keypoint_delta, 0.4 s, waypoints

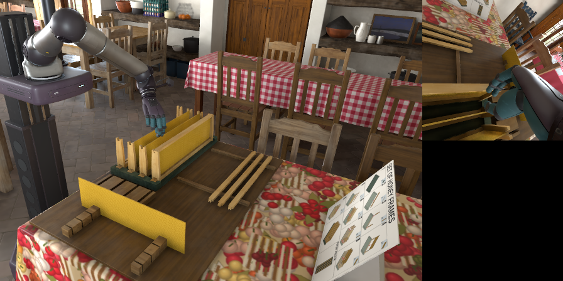R -179 559 1157, 1 100 -4, 47 -4 -88, 17, tips 16 31 124, 23 62 126, 7 62 125, -10 40 66, -21 39 60. Base. Camera 1526, 2 45 89, 100 -5 0

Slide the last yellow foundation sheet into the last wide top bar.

R506500314515500513481501496t500500500i500500500m500500500r500500500l500500499 B500500500
